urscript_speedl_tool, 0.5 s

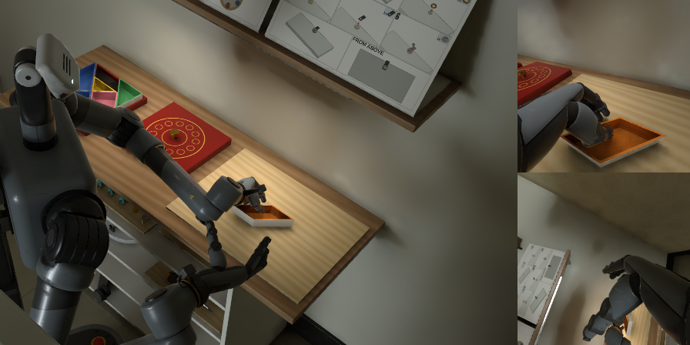R 74 993 835, 11 -13 99, 95 31 -7, 96, tips 17 -13 122, 29 106 123, 6 107 125, -18 107 121. L 165 1354 1265, 55 84 4, 9 -1 -100, 20, tips 16 -28 123, 25 -65 125, 6 -65 125, -13 -40 67. Base. Camera 1399, 8 69 71, 99 -12 0

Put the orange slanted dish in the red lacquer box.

speedl(in_tool([0.000, 0.000, 0.000, 0.00, 0.00, 0.00]), a=5) # right
rq_move(0) # right
set_thumb([0.000, 0.000, 0.000]) # right
set_index([0.000, 0.000, 0.000]) # right
set_middle([0.000, 0.000, 0.000]) # right
set_ring([0.000, 0.000, 0.000]) # right
speedl(in_tool([-0.010, 0.001, 0.014, 0.00, 0.00, 0.00]), a=5) # left
rq_move(202) # left
set_thumb([0.000, 0.000, 0.000]) # left
set_index([0.000, 0.000, 0.000]) # left
set_middle([0.000, 0.000, 0.000]) # left
set_ring([0.000, 0.000, 0.000]) # left
set_base([0.000, 0.000, 0.000])
